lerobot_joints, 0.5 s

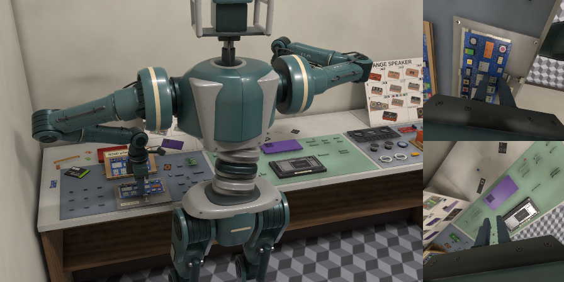R joints 80 72 -76 114 -91 95 -108, 401 -329 241, 1 1 -100, -49 -87 -1, 15. L joints 46 71 -97 136 43 -70 -15, 217 252 26, -1 0 -100, -100 0 1, 22. Torso joints 467. Base. Camera -1133 383 953, 84 -24 -48, -27 -96 1
{"right_j1.pos": 79.7, "right_j2.pos": 71.5, "right_j3.pos": -76.0, "right_j4.pos": 114.5, "right_j5.pos": -91.3, "right_j6.pos": 94.5, "right_j7.pos": -107.9, "right_grip.pos": 13, "left_j1.pos": 45.8, "left_j2.pos": 70.7, "left_j3.pos": -97.0, "left_j4.pos": 135.9, "left_j5.pos": 42.7, "left_j6.pos": -69.7, "left_j7.pos": -14.9, "left_grip.pos": 20, "t1.pos": 467.0, "forward.pos": 0.0, "left.pos": 0.0, "turn_left.pos": 0.0}

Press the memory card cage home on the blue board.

{"right_j1.pos": 79.7, "right_j2.pos": 71.5, "right_j3.pos": -76.0, "right_j4.pos": 114.5, "right_j5.pos": -91.3, "right_j6.pos": 94.5, "right_j7.pos": -107.9, "right_grip.pos": 13, "left_j1.pos": 45.8, "left_j2.pos": 70.7, "left_j3.pos": -96.9, "left_j4.pos": 135.7, "left_j5.pos": 42.5, "left_j6.pos": -69.6, "left_j7.pos": -14.9, "left_grip.pos": 11, "t1.pos": 467.0, "forward.pos": -0.2, "left.pos": -0.1, "turn_left.pos": 0.0}
